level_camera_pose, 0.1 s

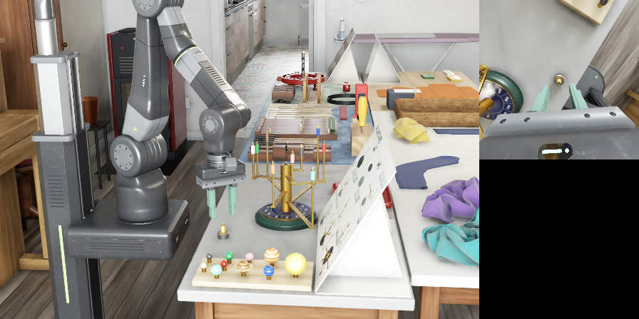R -56 586 1549, 0 100 0, -92 0 -39, 40. Camera 1435, -1 28 96, 100 2 0
R486646637500600500408500461040

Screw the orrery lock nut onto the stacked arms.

R486650637500600500408500461040
